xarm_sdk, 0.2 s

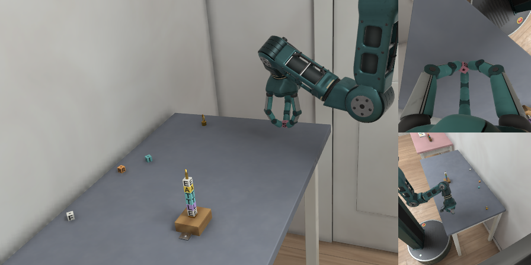R 363 -53 72, 0 -1 -100, -32 95 -1, 16, tips 0 -16 152, 14 8 152, -14 8 152. Camera -310 957 644, 64 -63 -43, -73 -67 -12
arm.set_servo_cartesian([363.2, -52.6, 71.8, -179.6, -0.2, -161.1])
arm.set_gripper_position(91)
arm.move_thumb(0.0, -16.2, 152.2)
arm.move_index(14.1, 8.1, 152.0)
arm.move_middle(-14.0, 8.1, 152.3)

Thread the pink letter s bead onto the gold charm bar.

arm.set_servo_cartesian([359.2, -10.4, 86.7, -180.3, -0.1, -144.6])
arm.set_gripper_position(5)
arm.move_thumb(0.0, -12.7, 150.6)
arm.move_index(8.7, 4.5, 149.1)
arm.move_middle(-8.5, 5.4, 149.7)
